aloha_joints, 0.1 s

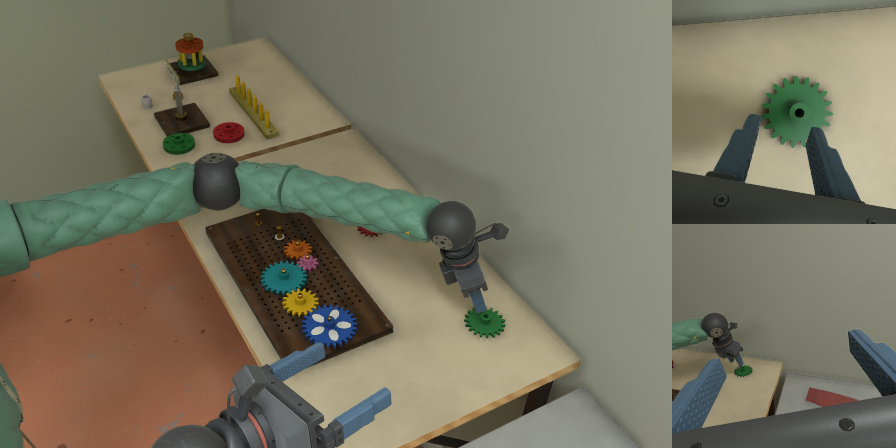R joints 46 60 -1 134 -119 65 17, 651 -361 424, 93 37 -7, 37 -90 24, 110. L joints 86 16 -77 64 -111 82 38, 1047 10 63, 35 -5 -94, -15 -99 0, 42. Torso joints 531. Base. Camera 475 -868 1121, 23 72 -65, 95 -30 1
[1.509, 0.284, -1.351, 1.118, -1.941, 1.436, 0.662, 0.38, 0.804, 1.055, -0.013, 2.337, -2.084, 1.143, 0.288, 1.00, 0.531, 0.000, 0.000, 0.000]

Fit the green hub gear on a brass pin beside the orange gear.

[1.510, 0.243, -1.355, 1.051, -1.950, 1.413, 0.641, 0.39, 0.807, 1.054, -0.015, 2.338, -2.084, 1.144, 0.289, 1.00, 0.530, 0.000, 0.000, 0.000]
